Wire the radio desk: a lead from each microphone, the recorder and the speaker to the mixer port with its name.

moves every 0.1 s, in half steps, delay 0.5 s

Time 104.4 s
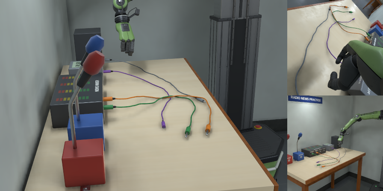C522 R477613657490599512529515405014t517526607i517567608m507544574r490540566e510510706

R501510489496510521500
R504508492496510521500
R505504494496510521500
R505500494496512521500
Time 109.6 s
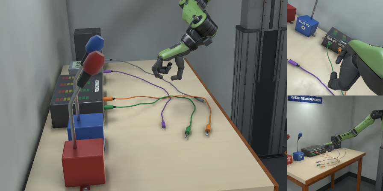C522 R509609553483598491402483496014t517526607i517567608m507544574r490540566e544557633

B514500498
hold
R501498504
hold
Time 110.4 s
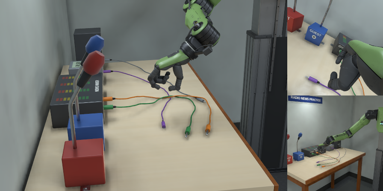C522 R507609536483598491401483500014t517526607i517567608m507544574r490540566e544557615

R494574476496498485500
R492582473495498484500
R494578476495498486500
R496564485494498489500
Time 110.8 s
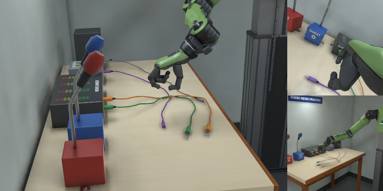C522 R507609537483598491401483500014t517526607i517567608m507544574r490540566e545557615

R498548494497498492500
R499536498498498494500
R500528500498498497500
R500522500
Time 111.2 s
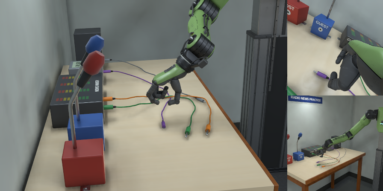C522 R506625531494599488400494499014t517526607i517567608m507544574r490540566e552562607

R500514500499500498500
R500508500
hold
R501502502500500500500
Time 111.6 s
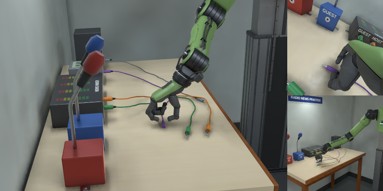C522 R506636530499599486400499497014t517526607i517567608m507544574r490540566e555563603

Rt500500499
hold
Rt500504500i500496500
Ri500495500
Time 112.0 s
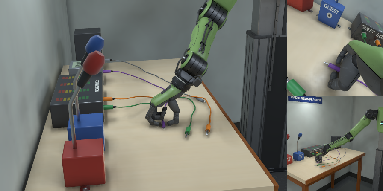C522 R506638530500599485400500497014t517526607i517567608m507544574r490540566e556564603

R500500500t500504500i500495500
Ri500495500
Rt500502500i500495500
Rt500502500i500495500
Rt500503500i500495500
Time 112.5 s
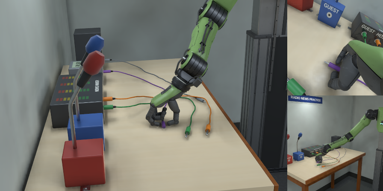C522 R506638530500599485400500497009t517530606i518563608m507544574r490540566e556564603

Rt500503500i500495500
Rt501502498i501497498
Rt501509495i502491494m500500497r500501498
Rt502516491i503486490r500500497
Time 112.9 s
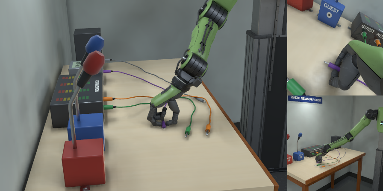C522 R506638530500599485400500497003t517533606i518558608m507544574r490540566e556564603

Rt502517491i503485490m500500497r500500497
R500498500t502517491i503484490m500500497r500500497
R500492500m500500497r500500497
R500484500501500502500m500500497r500500497
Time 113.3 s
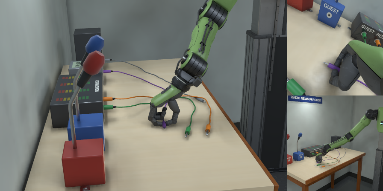C522 R506638530500599485400500497000t518534605i519555607m507544573r490541564e556564603

R500470500501500504500m500500497r500501497
R500456503502504506500
R502442522502516509500m500500497r500501498
R505434542500528510500
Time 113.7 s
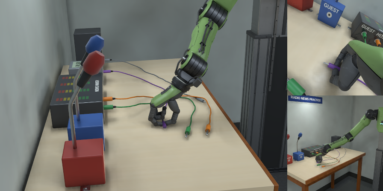C522 R506638530500599485400500497000t517535605i519555607m507544569r490541561e556564603

R510440565497540510500m500500497r500501498
R511450583494552512500
R513456591491556515500
R513460591489556519500
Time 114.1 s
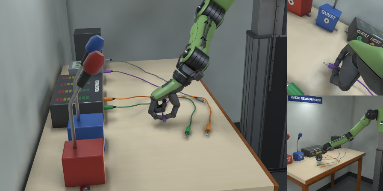C522 R506629531495599486400496502000t517535605i519555607m507544566r490542558e553562607

R510460591487554523500
R510462588487550523500
R508470572489540521500
R506480551492528516500
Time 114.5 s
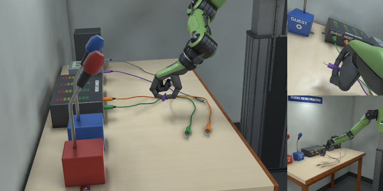C522 R507618547482597486407488536000t517535605i519555607m507544563r490543556e547560618

R502490526496514508500
R502496509
hold
R500500500
